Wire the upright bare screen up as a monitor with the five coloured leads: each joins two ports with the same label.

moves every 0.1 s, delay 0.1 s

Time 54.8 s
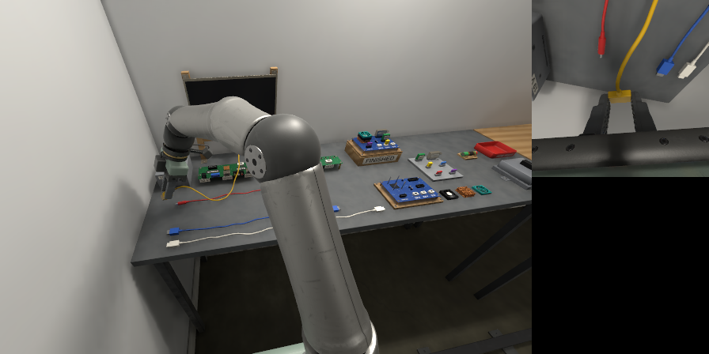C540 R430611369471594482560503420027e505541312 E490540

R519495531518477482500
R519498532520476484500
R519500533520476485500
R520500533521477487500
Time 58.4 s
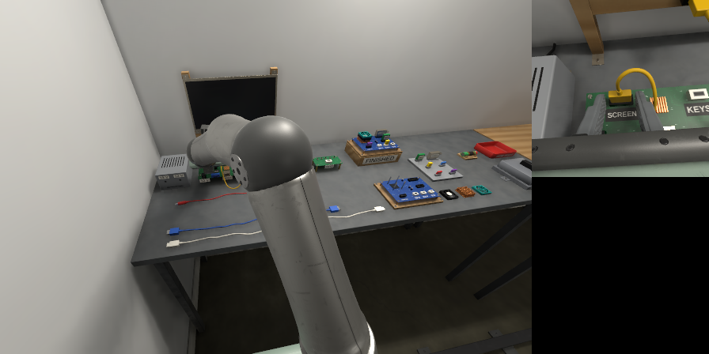C540 R451620413487571570598500518038e504537305 E490540

R502495495
R503486486
R505479474
R506479464
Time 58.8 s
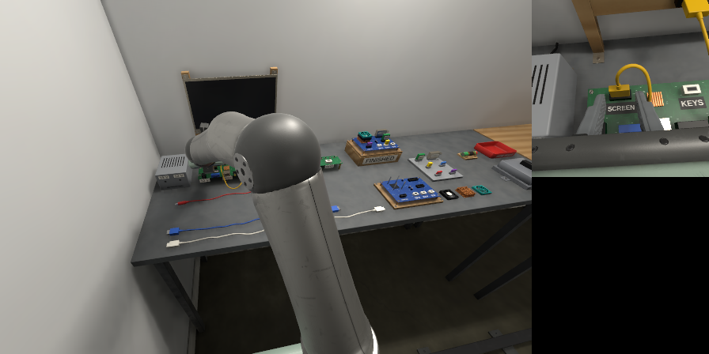C540 R453615407487571570598500518038e507533299 E490540

R504484457499495499500
R500491453498486499500
R496498462497479499500
R491503479496477498500
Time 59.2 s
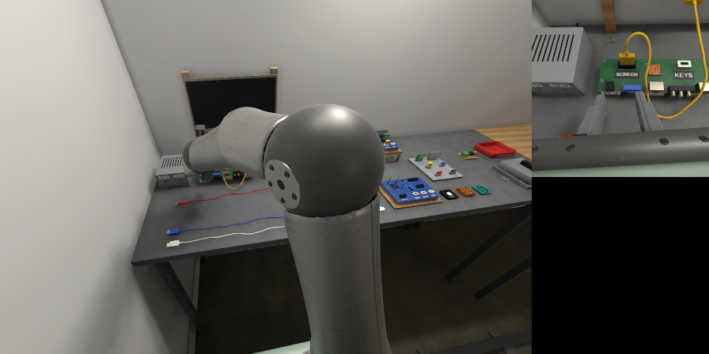C540 R453610388476572565593499536038e517526288 E490540

R488507492496477498500
R488506495497476498500
R488506495497474498500
R487507494497473497500
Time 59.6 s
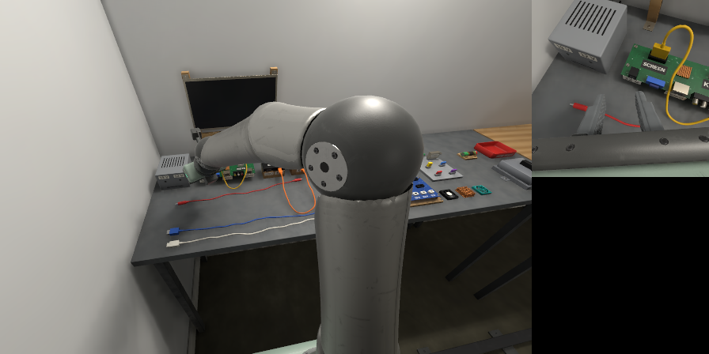C540 R448613385458576549574499567038e526528296 E490540

R487507493497470497500e526514536
R485507492497466497500e527521542
R485508492498464496500e526527547
R486508491498463495500e519532548
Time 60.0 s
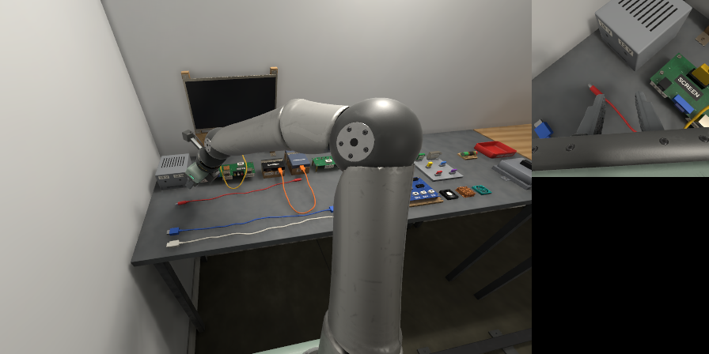C540 R441616381445581521534499594038e537536313 E490540

R487508491499463495500e509533544
R488509491499465496500
R490508492500471496500
R493506495500479497500
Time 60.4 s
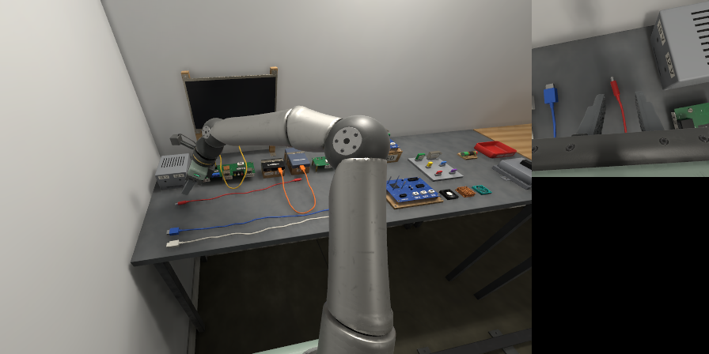C540 R436619377447585492483499599038e538549330 E490540

R496503497500488498500
R499502499500495499500
hold
hold
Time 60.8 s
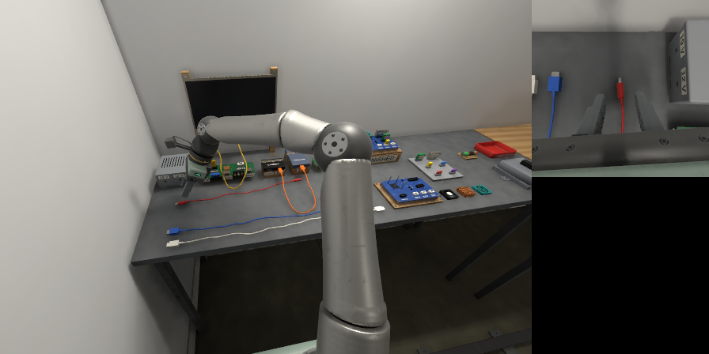C540 R435620377450586486472500596038e536553333 E490540

R496510499500500500485
R492520498
R491522497
R494518498
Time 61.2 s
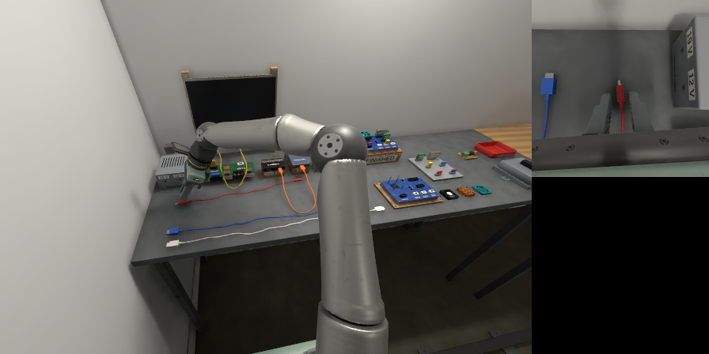C540 R433627376450586485472500596023e535555335 E490540

R495516499
R496514499
R497508499
hold
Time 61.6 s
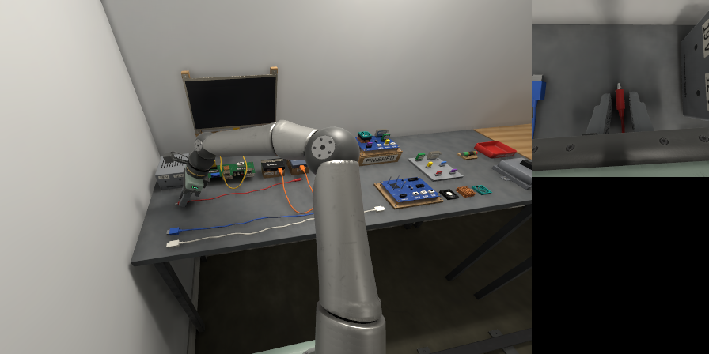C540 R431632375450586486472500596023e533557336 E490540

hold
hold
R501500500500500500477
hold
hold
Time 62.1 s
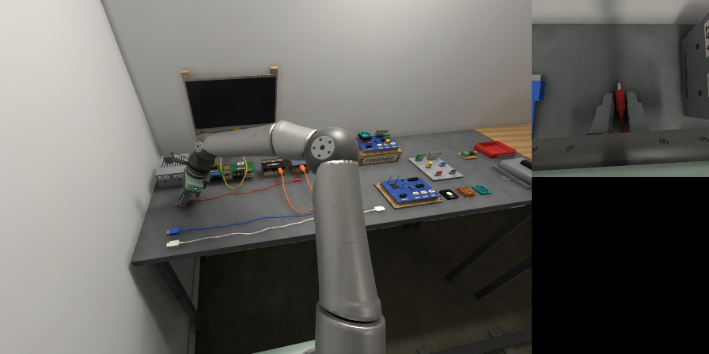C540 R431632375450586486472500596010e533557336 E490540

hold
R500492500
R500479500
R500466497
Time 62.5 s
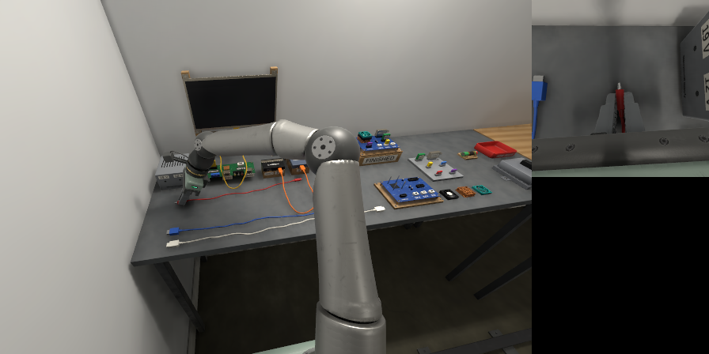C540 R431628375450586486472500596009e533555335 E490540

R500457491
R500451482
R499448473
R500447467
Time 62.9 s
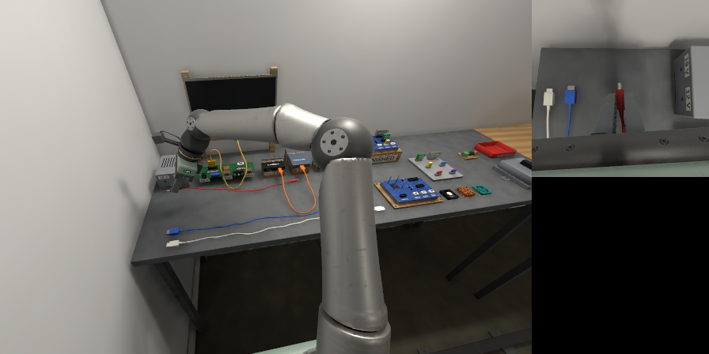C540 R431608368450586486472499596009e535545326 E490540

R500447466
R500447466
R500447467e503480471
R500451470500505500500e502481468
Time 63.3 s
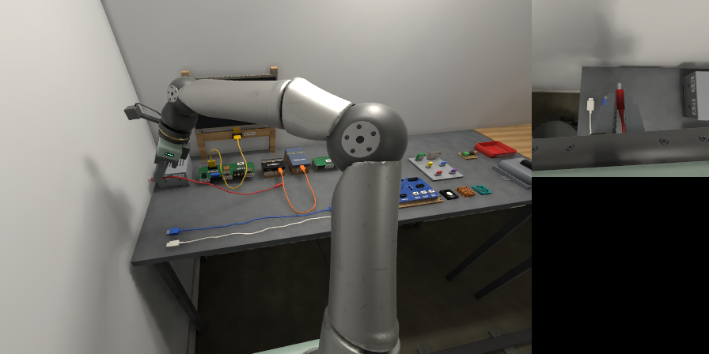C540 R431584353450586486472499596009e536535311 E490540

R498460476500513500500
R496481490500522500500
R496511510500530500500
R496534525500535501500
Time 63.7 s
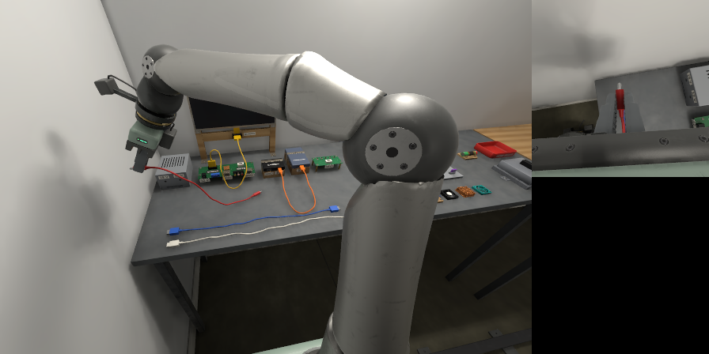C540 R430576349449586502503499600009e534527296 E490540

R496543531500536501500
R497545533500536500500
R498547533500536500500
R498547532501537500500
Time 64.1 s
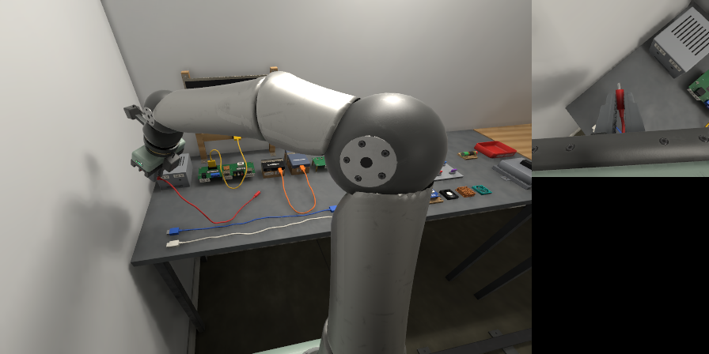C540 R429596363457586528555500583009e526527295 E490540

R498547532501537500500
R498545530501535500500
R499541529500532499500
R499533526500527499500
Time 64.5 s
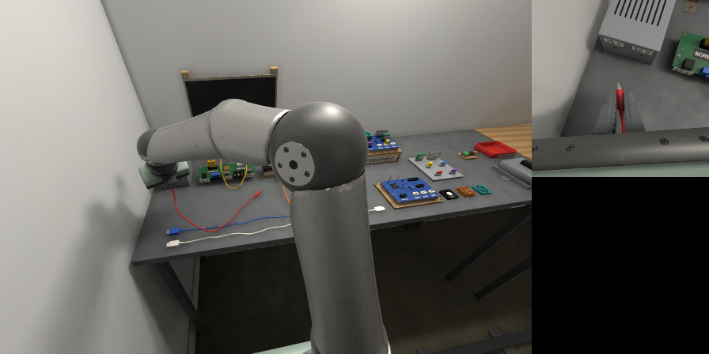C540 R428614376477586546590500544009e512532301 E490540

R498526523501520500500
R498518520501515500500
R497514520500512500500
R497509515500508500500
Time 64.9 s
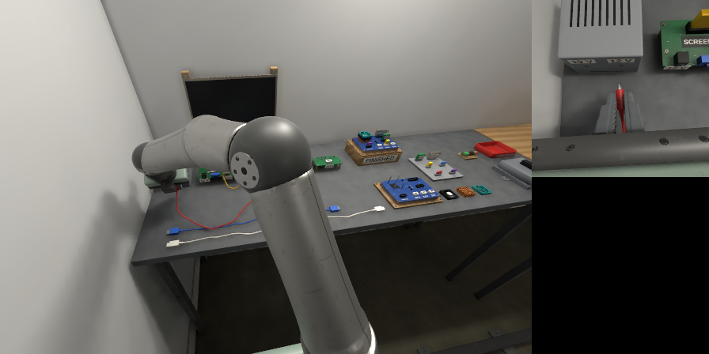C540 R427623385489586551598500520009e502539307 E490540

hold
R500500501
hold
hold
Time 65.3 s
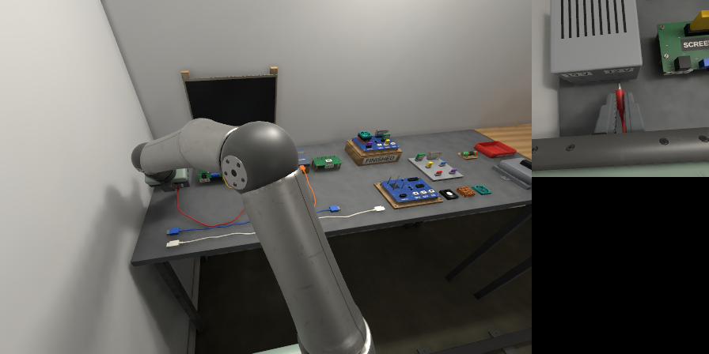C540 R427624387491585551598500517009e500540308 E490540

R501500503500499500500
R501499506501499500500
R500500507
R498500507
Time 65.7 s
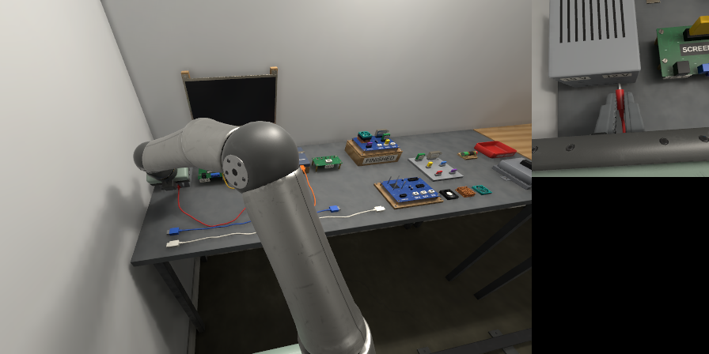C540 R427624389490585552598500518009e500541309 E490540

R498500509
R498500510e501505509
R498500512
R498500514
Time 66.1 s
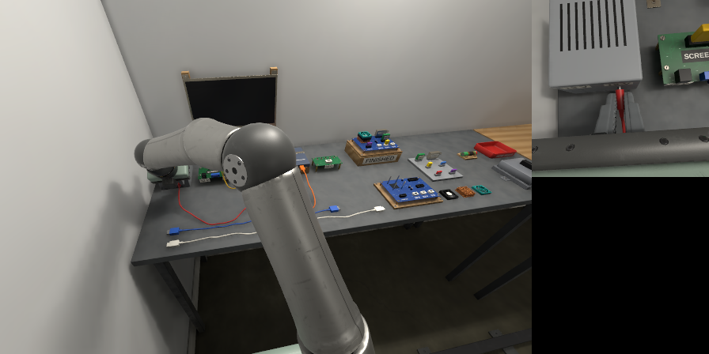C540 R426624392491586551598500518009e500543312 E490540

R498500511
R498500510
R499500505
R500500500
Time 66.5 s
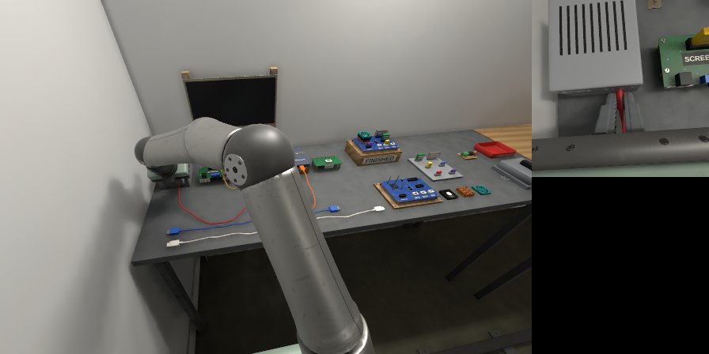C540 R426624392491586550598499518009e500543312 E490540

R501500499
hold
hold
R501500499500500500511
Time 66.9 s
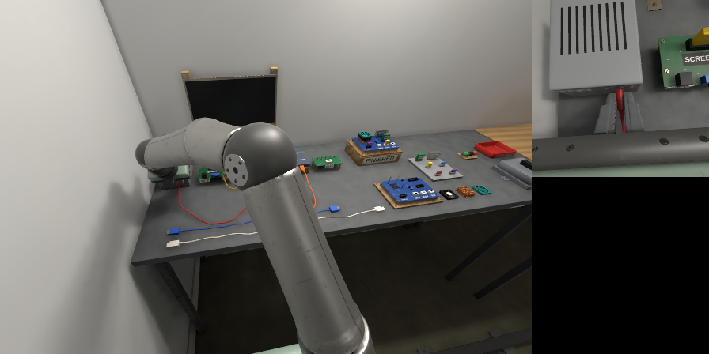C540 R426624392490585552598500519009e500542311 E490540

hold
hold
hold
R500494496
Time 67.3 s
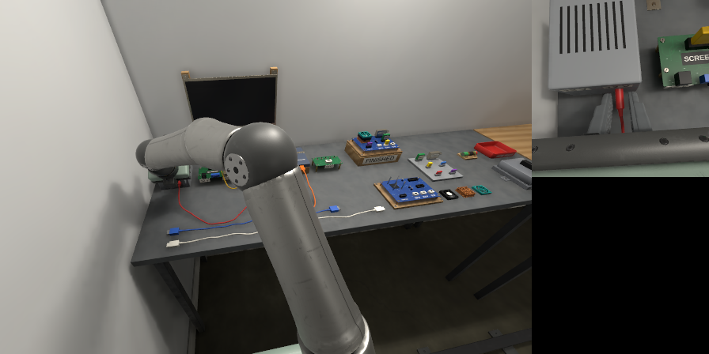C540 R427624392490585552598500519020e500542311 E490540

R502483490
R512476486500503500500
R529478487499510499500
R545485491499516499500
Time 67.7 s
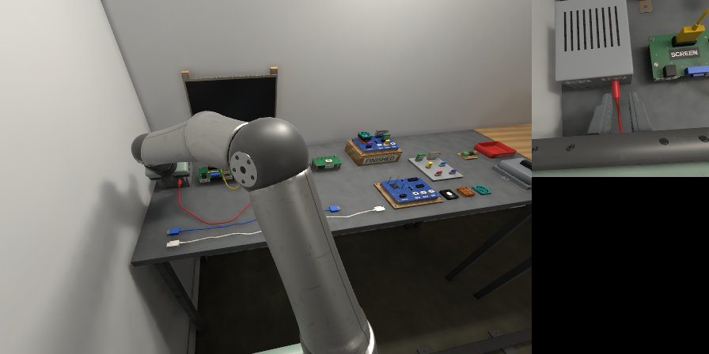C540 R433616387494585552599500512020e505537305 E490540

R557493494499521500500
R563498497499524500500
R564499498499524500500
R564498497499524500500
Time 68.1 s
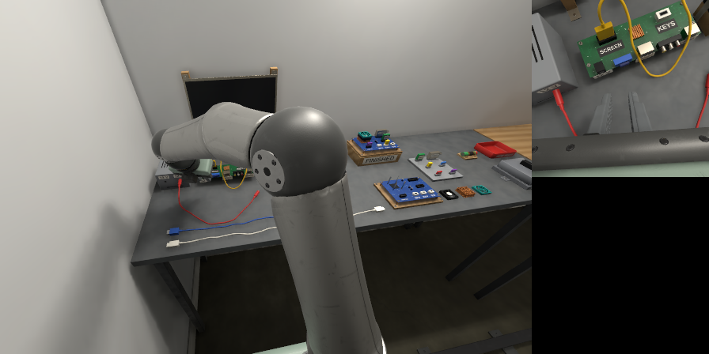C540 R459614385511586550598500478020e512530296 E490540

R564498497499524500500
R562499497499523500500
R559499497499522499500
R550499497500519499500
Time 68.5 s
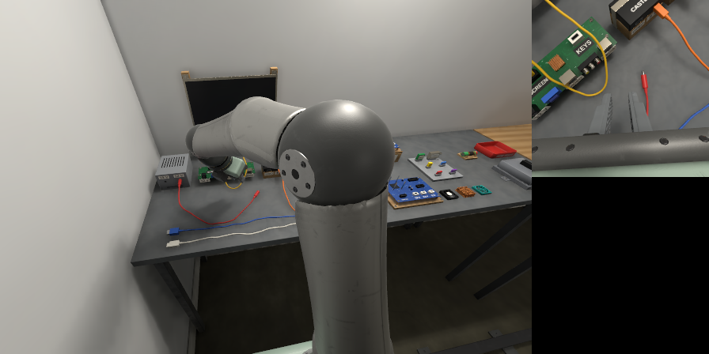C540 R486613384527586543584500446020e519527291 E490540

R536499498500514500500
R521499498500508500500
R509500499
hold
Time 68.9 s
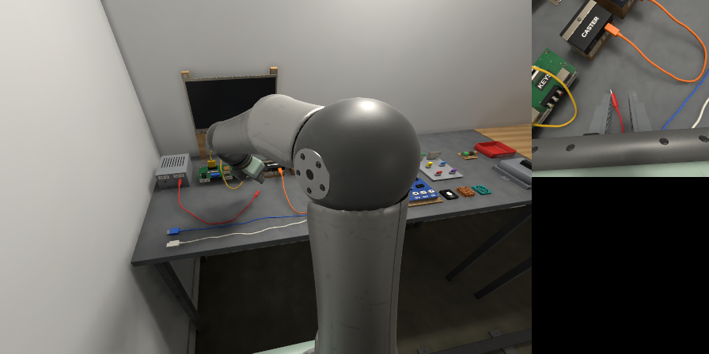C540 R497613383533586538576500435020e521526289 E490540

hold
R496512502500494500503
R493524504499488500500
R492530505499485500500
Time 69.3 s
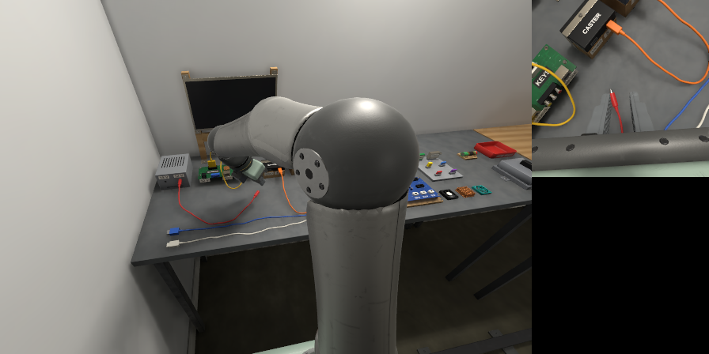C540 R496618384530586541581500442023e520527291 E490540

R493530505500485500500
R495525504500489500500
R498519503500494500500
R500515503
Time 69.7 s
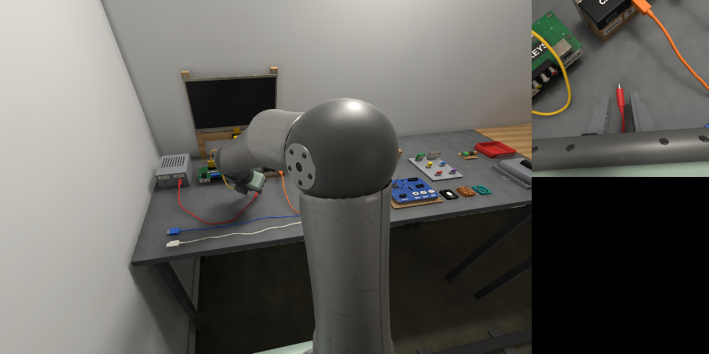C540 R494629385523586545590499456023e519528295 E490540

R501513503
R501509502
hold
hold
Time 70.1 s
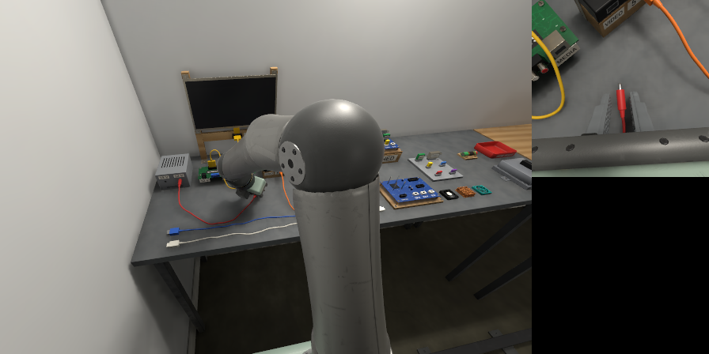C540 R494633386522586545590499456023e518529297 E490540

hold
R500500500500500500477
hold
hold
hold
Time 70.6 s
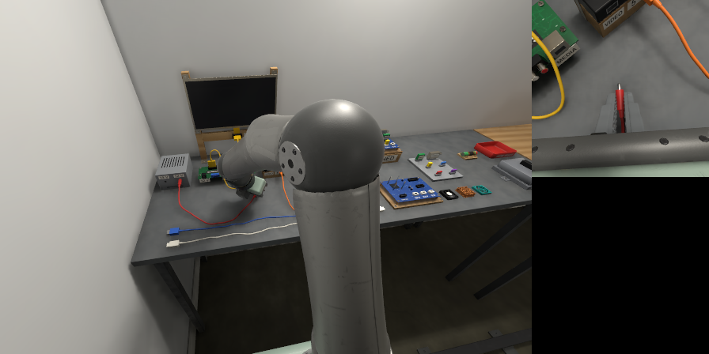C540 R494633386522586545590499456009e518529297 E490540

R500493500
R500481500
R494472500500498500500
R483469499500494500500
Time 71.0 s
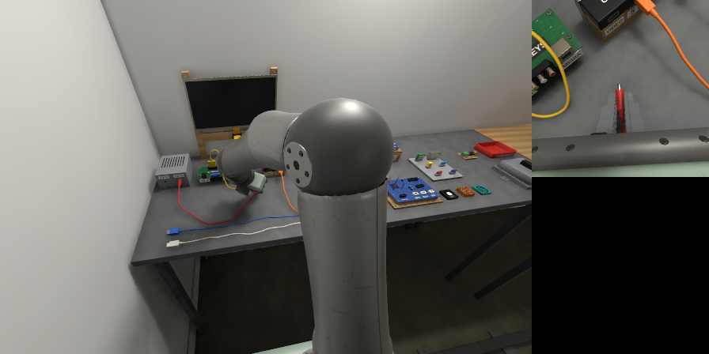C540 R493626386522586545591499458009e520528294 E490540

R468473497500488500500
R453484496500482500500
R443493495500479500500e494503506
R439499494500478500500
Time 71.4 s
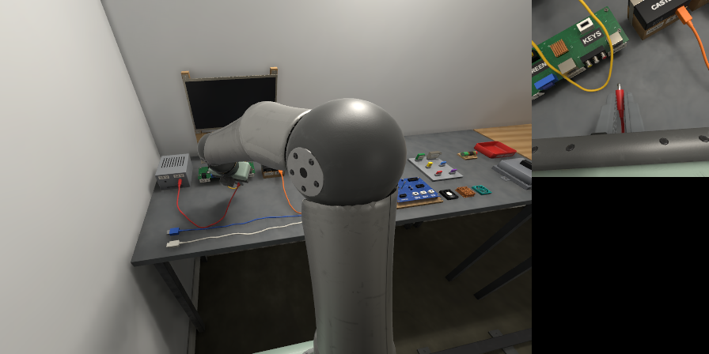C540 R474618384511587549598499481009e519528292 E490540

R443502496500479501500
R448506497500481501500
R460509501501484500500
R474511509501488500500
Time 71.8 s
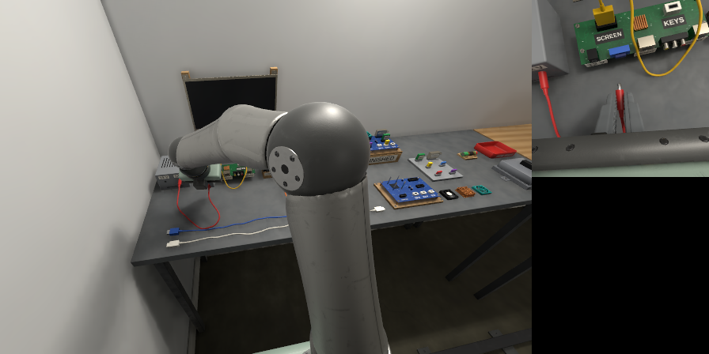C540 R452620384496586550600499509009e514531298 E490540

R486510515500493501500
R493510517500496501500
R497507513500497500500
hold
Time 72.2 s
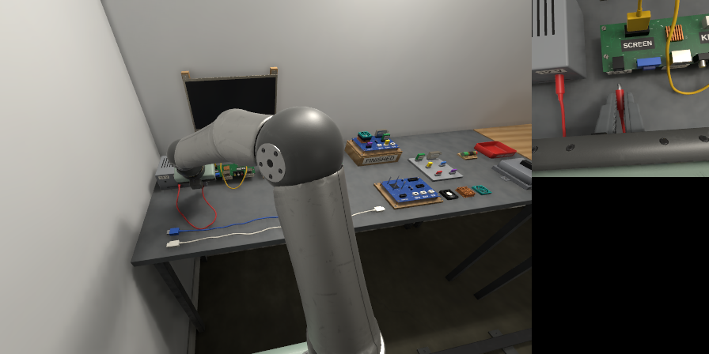C540 R447624390492586550598499518009e511534304 E490540

hold
hold
hold
R500500504500499501500
R500499507
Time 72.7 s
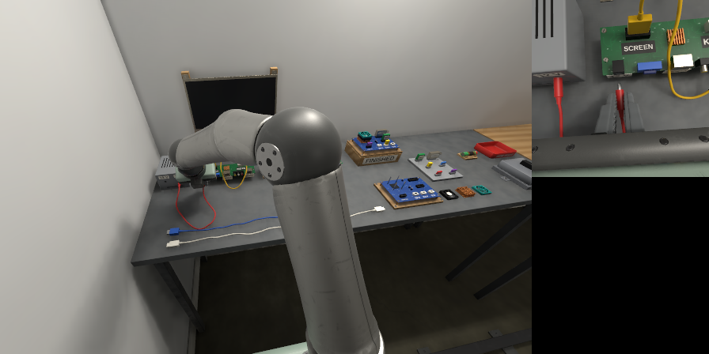C540 R447624391491586550598500518009e512534305 E490540

R499500508
R498500507
R499500509
R499500510
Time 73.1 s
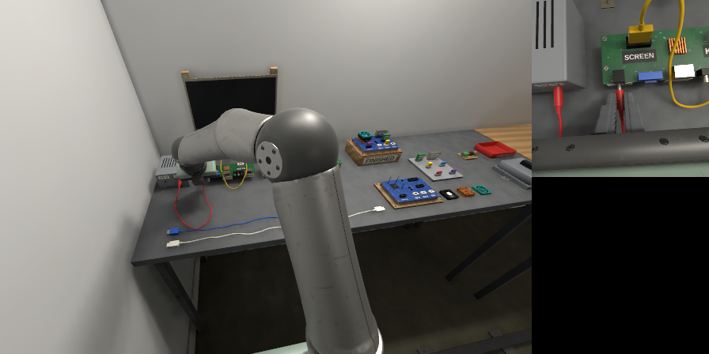C540 R447624394490586549598500519009e511536307 E490540

R498500512
R497500513
R498500510
R498500509
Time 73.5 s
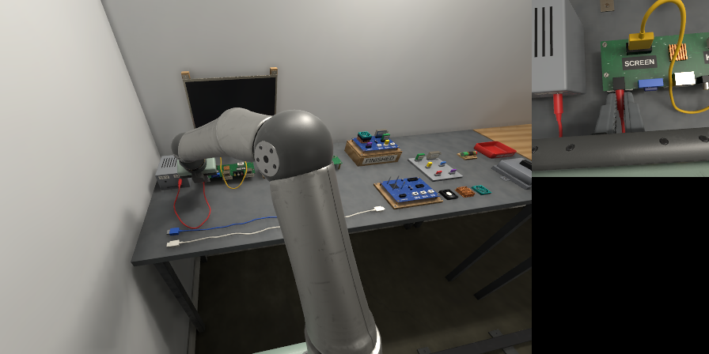C540 R447624396491587548598500518009e511537310 E490540

R499500504
R500500500
R500500498
hold
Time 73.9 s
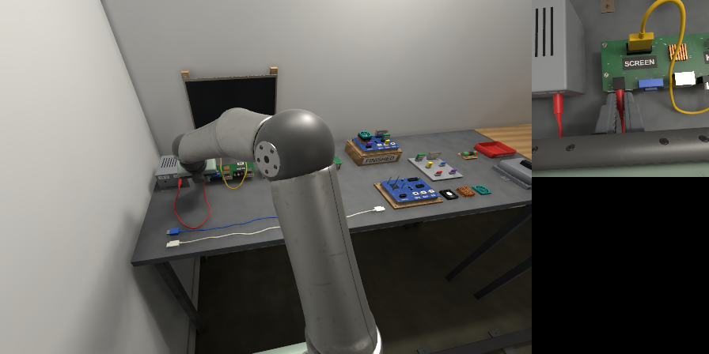C540 R447624395490586550598500519009e511536308 E490540

hold
R500500500
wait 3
R500500500500500500512
hold
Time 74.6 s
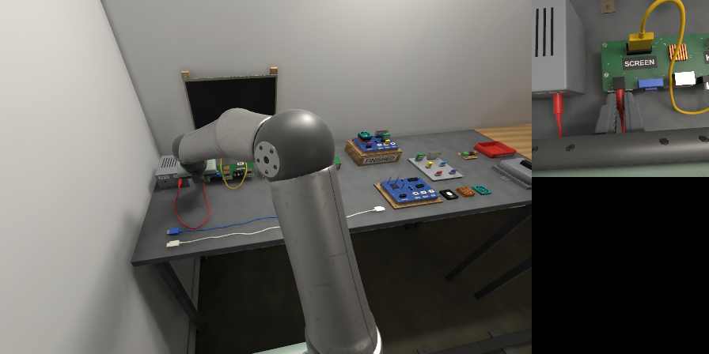C540 R447624396490586550598500519015e511536308 E490540

hold
hold
R500496497
R502486491
R502478483500496500500
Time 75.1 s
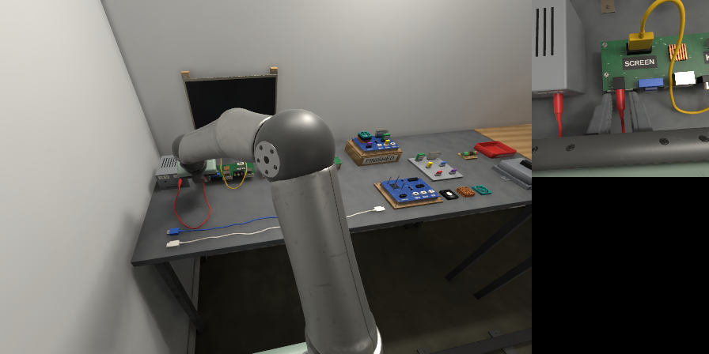C540 R447623394490586550598500519021e512535306 E490540

R499480475500487500500
R496487470500478500500
R494496468499471500500
R492502468499468500500
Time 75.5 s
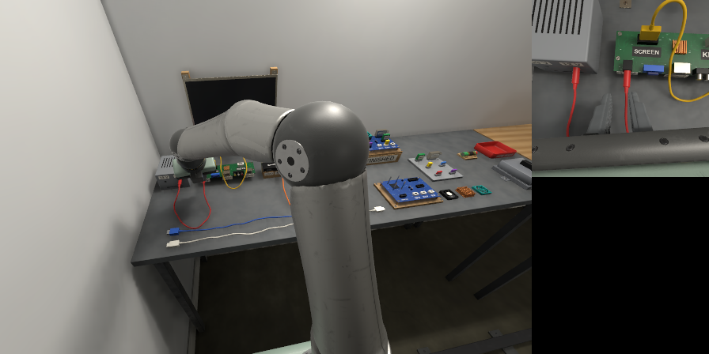C540 R446615383479586546591500542021e520529298 E490540

R491505468500467500500
R492505468500466500500
R493505468500466499500
R493505467499466499500e527506517
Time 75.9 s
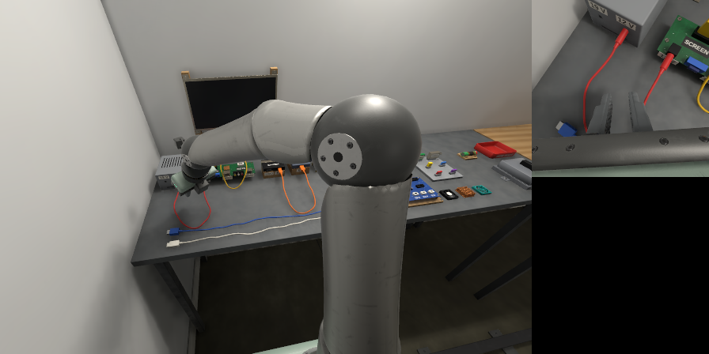C540 R443617369460586530560500580021e530529298 E490540

R492505466499466500500
R494505468499467500500
R494504469500468500500
R496504473500472500500
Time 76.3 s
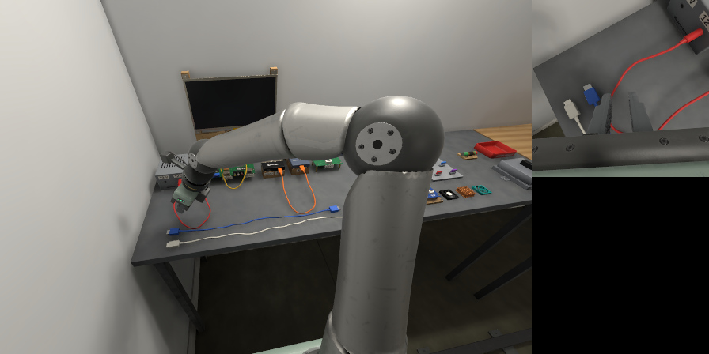C540 R440619354451587507513500599021e540533308 E490540

R498503480500480500500
R498502487500487500500
hold
hold
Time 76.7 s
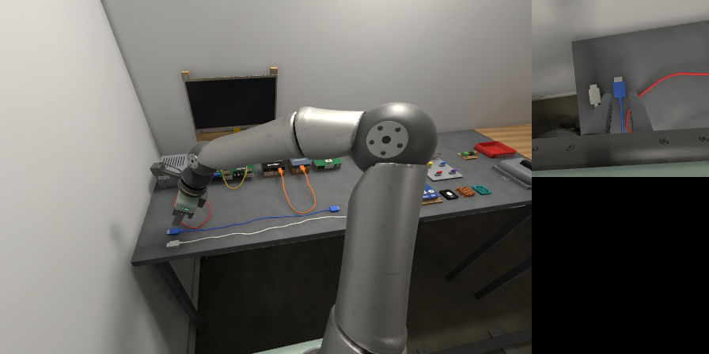C540 R439620347451587494486499599021e543537313 E490540

hold
R496511500499500500511
R492521499499501499500
R491522499
